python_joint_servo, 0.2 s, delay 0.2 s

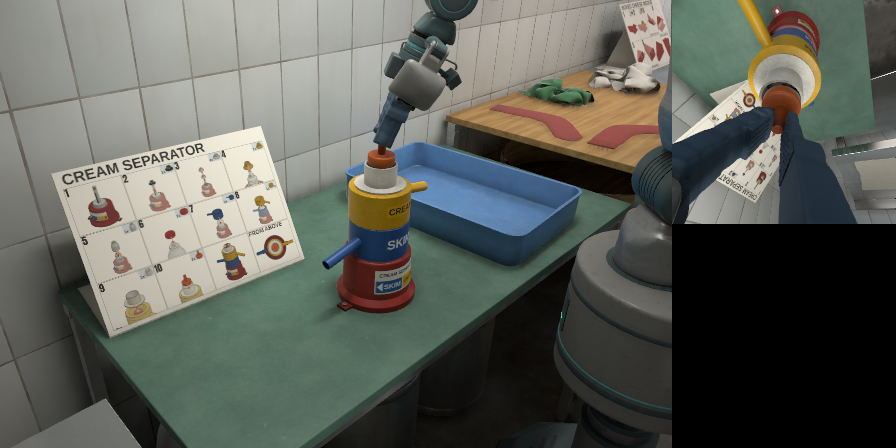R joints -35 6 102 1 51 0, 474 313 321, 30 22 -93, -57 82 2, 12. Torso joints 103. Base. Camera 36 1102 637, 50 -73 -47, -83 -56 0
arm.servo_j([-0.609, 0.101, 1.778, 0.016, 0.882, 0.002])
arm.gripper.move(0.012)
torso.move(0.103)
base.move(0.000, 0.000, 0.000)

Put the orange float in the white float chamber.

arm.servo_j([-0.608, 0.118, 1.836, 0.017, 0.807, -0.002])
arm.gripper.move(0.008)
